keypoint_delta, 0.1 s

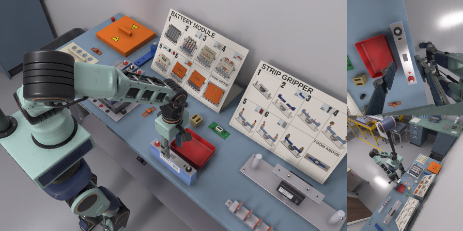R -8 917 553, 0 100 -1, -68 -1 -74, 52. Base. Camera 1914, 0 80 60, 100 0 0

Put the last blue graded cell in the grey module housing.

R499522500499500500499500500 B500500500
